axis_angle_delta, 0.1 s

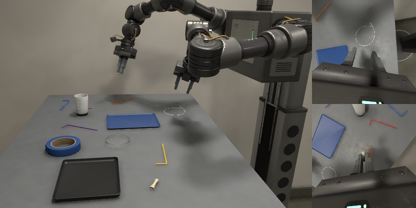R 630 -267 1020, 30 24 -92, 62 -78 0, 8. L 387 -19 988, 7 -46 -89, -88 39 -27, 45. Base. Camera 791 1143 1317, -23 -92 -31, -97 23 3

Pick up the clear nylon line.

right position: 0.0 0.0 0.0; gripper: 0.0
left position: -0.8 -2.6 -1.2; rotation: 0.94 0.00 -0.33 10.4; gripper: 4.1
